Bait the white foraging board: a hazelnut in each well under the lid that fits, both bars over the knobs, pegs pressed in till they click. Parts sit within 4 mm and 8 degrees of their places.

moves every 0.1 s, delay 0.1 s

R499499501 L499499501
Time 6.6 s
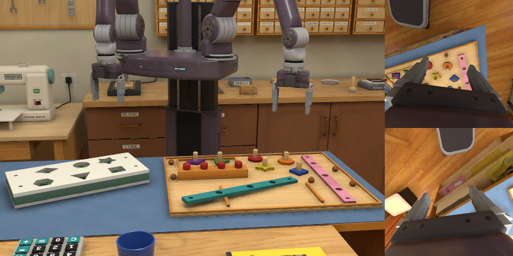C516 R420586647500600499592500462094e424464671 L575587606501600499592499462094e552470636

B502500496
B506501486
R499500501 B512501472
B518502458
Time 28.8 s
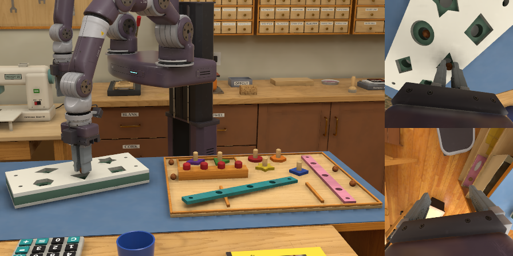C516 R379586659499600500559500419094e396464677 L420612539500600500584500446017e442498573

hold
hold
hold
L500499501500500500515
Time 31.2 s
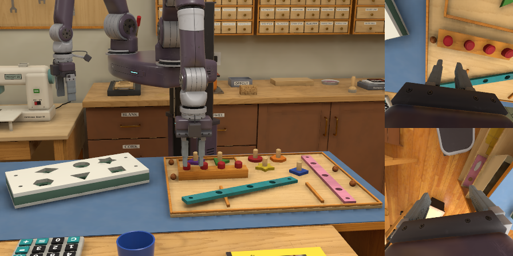C516 R379586659500600500559500419094e395464677 L498608543499600496599501513032e492487571

L556499509499486499500
L555499510499486499500
L555500511500486499500
L555500511500486498500
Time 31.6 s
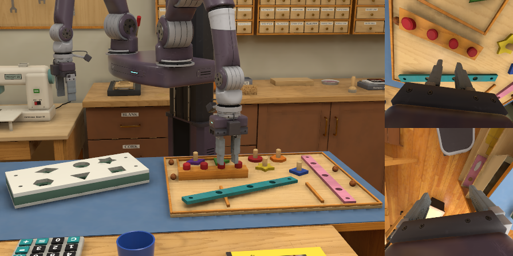C516 R379586659500600500559500419094e395464677 L522608547500600495594502534032e508488575

L555499511500486498500
L555499513500486499500
L555499513499486499500
L555500514499486498500
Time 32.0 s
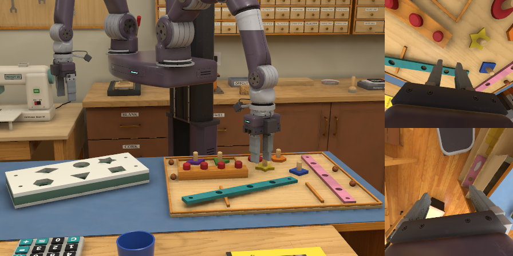C516 R379586659499600500559500419094e395464677 L546608552502600495585501553032e522490581

L555500514500485498500
L555499515500485499500
L554499515500486499500
L554500516500486498500
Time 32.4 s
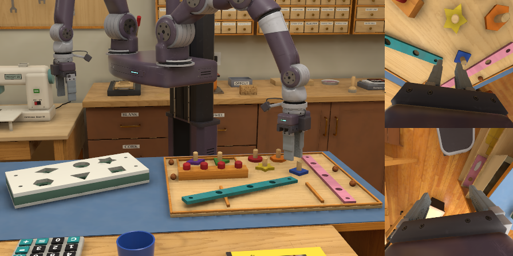C516 R379586659499600500559500419094e395464677 L570608558503600495571501570032e534496588

L554501516500486498500
L551502516500487499500
L547505516500487499500
L537509513500490498500
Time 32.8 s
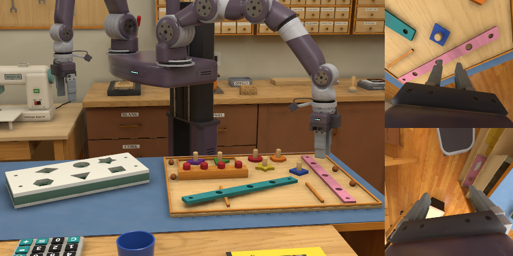C516 R379586659499600500559500419094e395464677 L593609564505600496556501583032e544505594

L523514508500494498500
L511512504
L504506501499499499500
hold
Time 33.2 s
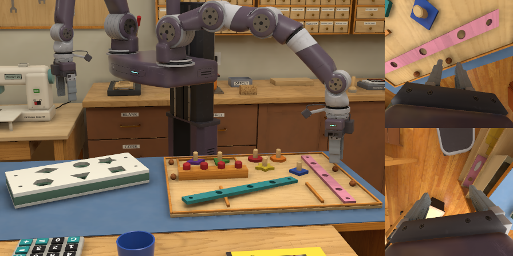C516 R380586659499600500559500419094e395464677 L602614568506600496549500587032e549516597

hold
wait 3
L499499500
L498498499
hold
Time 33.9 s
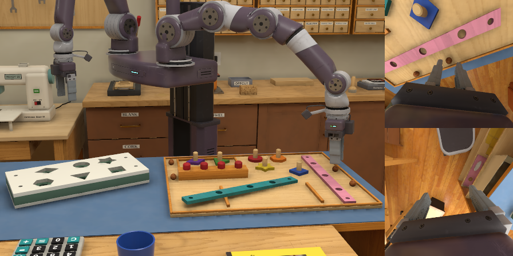C516 R379586659499600500559500419094e395464677 L602615567507600496549501587032e550516597

L499499501
hold
L500500501
L500507501501499499500
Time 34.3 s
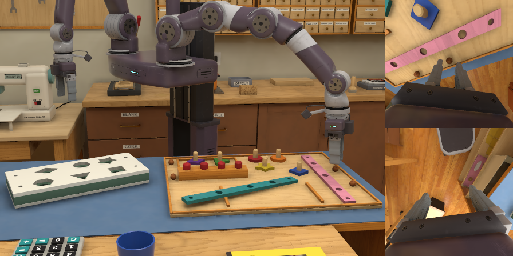C516 R379586659499600500559500419094e395464677 L602615567507600496549501587032e549516597

L499514501
L499514500
L499510501
L499504501
